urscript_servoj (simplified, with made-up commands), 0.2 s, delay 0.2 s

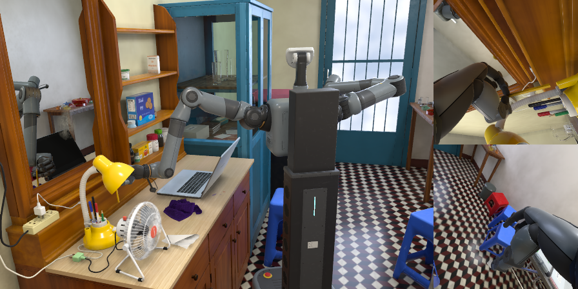R joints 89 110 -84 135 76 -103 122, 447 -424 309, -1 0 -100, 15 -99 0, 52, tips 16 -1 124, 28 93 125, 6 43 74, -13 41 66. L joints -20 117 -87 99 21 -73 111, -86 837 195, -87 50 -4, -48 -85 -23, 0, tips 17 -36 108, 24 -51 110, 6 -45 63, -14 -43 56. Torso joints 618. Base. Camera -1510 565 741, 95 -11 -28, -12 -99 -3
right: servoj([1.5586, 1.9128, -1.4590, 2.3567, 1.3243, -1.8063, 2.1322])
right: rq_move(116)
right: set_thumb([0.016, -0.001, 0.124])
right: set_index([0.028, 0.093, 0.125])
right: set_middle([0.006, 0.043, 0.074])
right: set_ring([-0.013, 0.041, 0.066])
left: servoj([-0.3420, 2.0451, -1.5218, 1.7305, 0.3689, -1.2774, 1.9337])
left: rq_move(255)
left: set_thumb([0.017, -0.036, 0.108])
left: set_index([0.024, -0.051, 0.110])
left: set_middle([0.006, -0.045, 0.063])
left: set_ring([-0.014, -0.043, 0.056])
set_torso([0.618])
set_base([0.000, 0.000, 0.0000])

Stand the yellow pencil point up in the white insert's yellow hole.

right: servoj([1.5587, 1.9109, -1.4590, 2.3547, 1.3242, -1.8065, 2.1319])
right: set_middle([0.006, 0.043, 0.075])
left: servoj([-0.3775, 1.8934, -1.5674, 1.4771, 0.5308, -1.1880, 1.9190])
left: rq_move(253)
left: set_thumb([0.019, -0.043, 0.105])
left: set_index([0.024, -0.043, 0.104])
left: set_ring([-0.013, -0.042, 0.056])
set_base([0.000, 0.000, -0.0001])
